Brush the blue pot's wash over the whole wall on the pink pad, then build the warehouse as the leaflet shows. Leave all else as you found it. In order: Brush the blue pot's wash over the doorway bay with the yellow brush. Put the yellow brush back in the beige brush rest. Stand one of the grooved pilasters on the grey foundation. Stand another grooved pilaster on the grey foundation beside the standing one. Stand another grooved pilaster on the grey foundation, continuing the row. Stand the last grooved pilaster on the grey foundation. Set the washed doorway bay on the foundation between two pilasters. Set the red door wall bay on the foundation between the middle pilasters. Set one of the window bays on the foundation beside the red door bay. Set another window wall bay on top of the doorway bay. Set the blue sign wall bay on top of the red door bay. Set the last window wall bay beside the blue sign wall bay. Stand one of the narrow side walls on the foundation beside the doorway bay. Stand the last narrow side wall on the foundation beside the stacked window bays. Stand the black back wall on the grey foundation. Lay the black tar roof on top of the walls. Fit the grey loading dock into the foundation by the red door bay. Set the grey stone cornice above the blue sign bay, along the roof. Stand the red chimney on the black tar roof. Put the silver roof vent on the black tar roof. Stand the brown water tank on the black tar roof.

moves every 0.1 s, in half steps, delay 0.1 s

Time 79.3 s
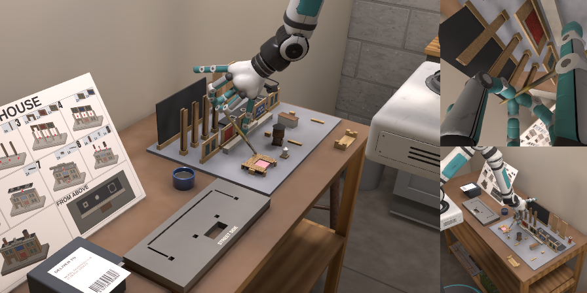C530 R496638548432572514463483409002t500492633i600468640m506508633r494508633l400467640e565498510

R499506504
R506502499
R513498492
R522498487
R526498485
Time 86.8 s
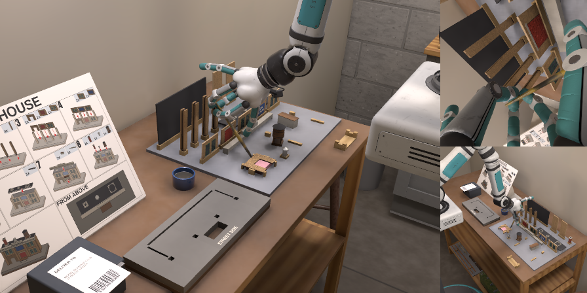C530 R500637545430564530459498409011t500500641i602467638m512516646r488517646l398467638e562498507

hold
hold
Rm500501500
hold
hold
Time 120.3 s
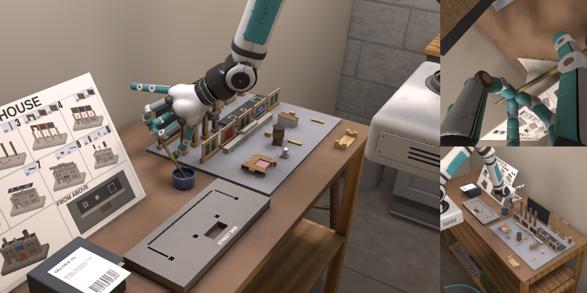C530 R460638516421561509472478406002t500491632i589471645m506507633r493507633l400467640e544506493

R503462500
R508462503
R528470513498502499500
R551478525500502497500
R574486537499502494500
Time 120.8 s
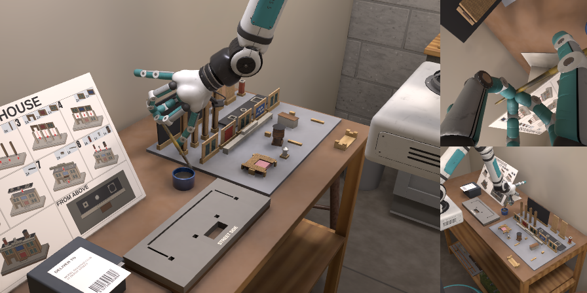C530 R466629519422561510471478407002t500491632i589471645m506507633r493507633l400467640e552497492

R590496543499504492500
R596504545500506490500
R596508545500506490500
R596510545500504490500
R596514545500504490500
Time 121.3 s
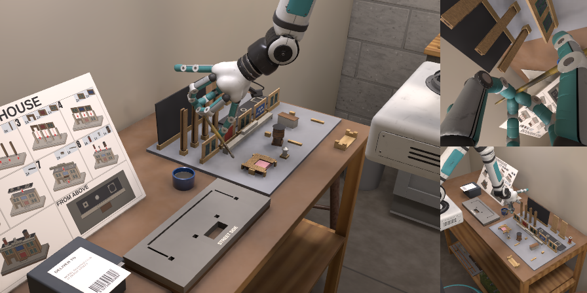C530 R489630530427567512466480408002t500491632i589471645m506507633r493507633l400467640e561493498

R592518543499504492500
R586522541499504492500m494500498
R568522532
R547516520
R526510509
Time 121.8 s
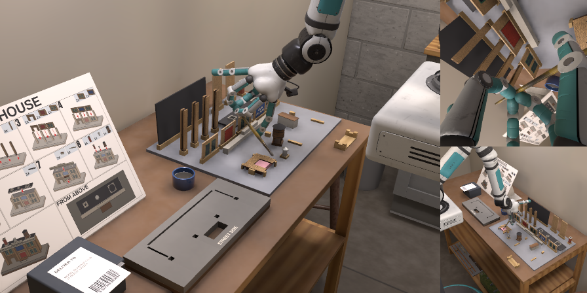C530 R511636541432572514462481409002t500492632i589471645m506507633r493507633l400467640e572493509

hold
hold
hold
hold
hold
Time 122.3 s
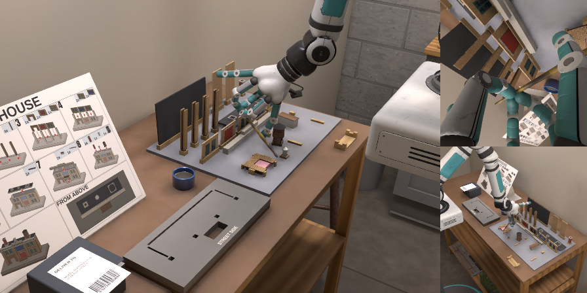C530 R512636541432572514462482409002t500492632i589471645m506507633r493507633l400467640e572494509

R497510508
R492520514
R492516514
R493504510
R486498509
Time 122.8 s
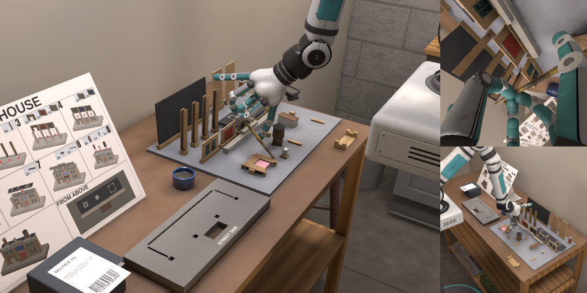C530 R510640544432572514462481409002t500492632i589471645m506507633r493507633l400467640e570497512

R475498514
R470498518
R469498519
R471498519
R475496517
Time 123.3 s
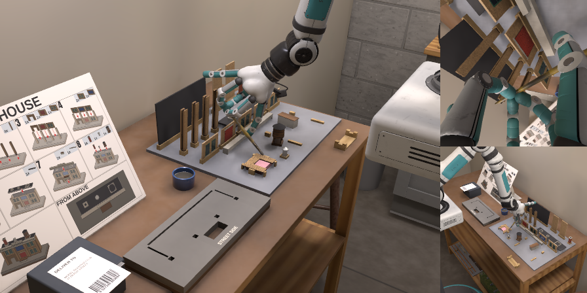C530 R502640548432572514462482409002t500492632i589471645m506507633r493507633l400467640e567499512

R487492508
R502488497
R524488481
R544492468
R552498463
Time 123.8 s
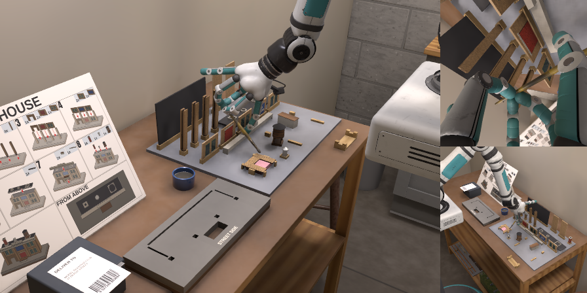C530 R505638546432572514462482409002t500492632i589471645m506507633r493507633l400467640e568497510

R546502467
R526506482
R507508498
R496508505
R492502507
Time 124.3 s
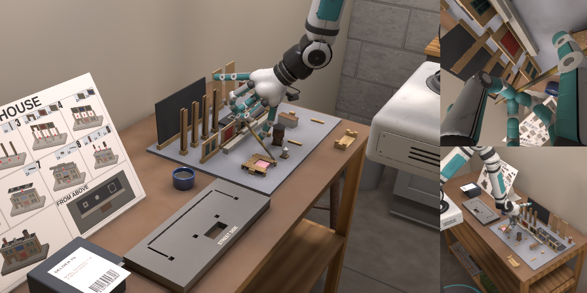C530 R510640542432572514462482409002t500492632i589471645m506507633r493507633l400467640e570497511

R485498511
R474498515
R470500518
R470498518
R471496519
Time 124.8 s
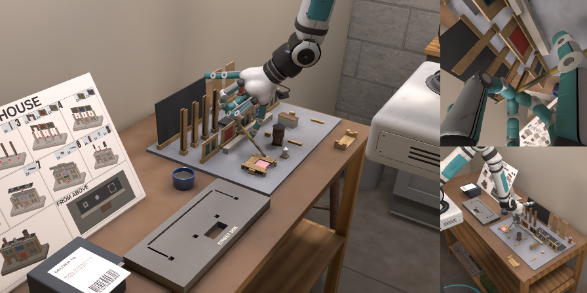C530 R503640546432572514462481409002t500492632i589471645m506507633r493507633l400467640e567498511

R475496517
R487492508
R502490497
R524488481
R544490468
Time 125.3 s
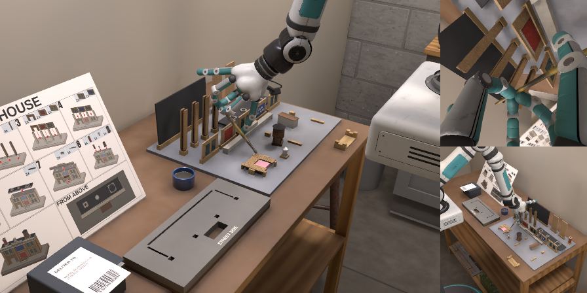C530 R501638547432572514462482409002t500492632i589471645m506507633r493507633l400467640e567498510

R552496463
R546504467
R526508482
R506508499
R496506505
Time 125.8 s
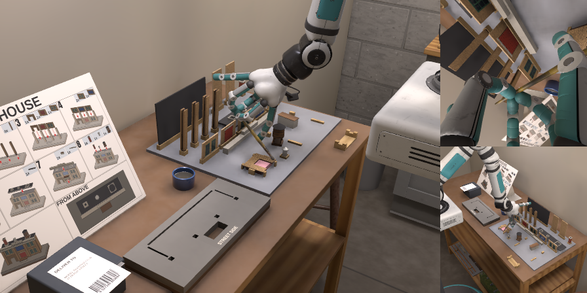C530 R510639541432572514462482409002t500492632i589471645m506507633r493507633l400467640e569496510

R494502505
R486500509
R474498515
R470498518
R470498520
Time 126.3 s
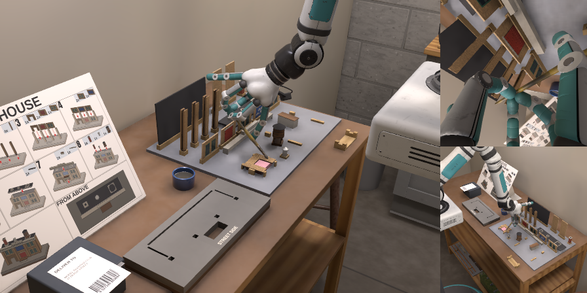C530 R504640544432572514462482409002t500492632i589471645m506507633r493507633l400467640e567498511

R471498519
R474496515
R487492508
R501490498t501507493
R505490496
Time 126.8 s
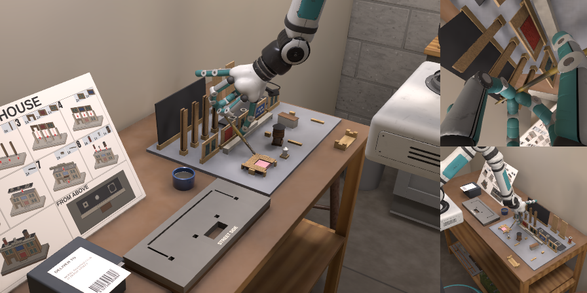C530 R499639547432572514462482409002t500492632i589471645m506507633r493507633l400467640e566499510

hold
hold
hold
R522496484
R542494469
